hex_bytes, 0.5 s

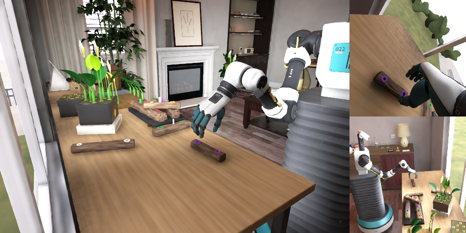R 112 293 694, -15 97 19, -80 0 -60, 55, tips 15 12 125, 21 82 126, 4 82 126, -13 82 122, -28 83 110. Base. Camera 383, -1 32 95, 100 2 0

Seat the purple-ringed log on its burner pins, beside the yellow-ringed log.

8B77FAAFA7FD7E78016C7800800800800800800800800800800800800800800800800800800
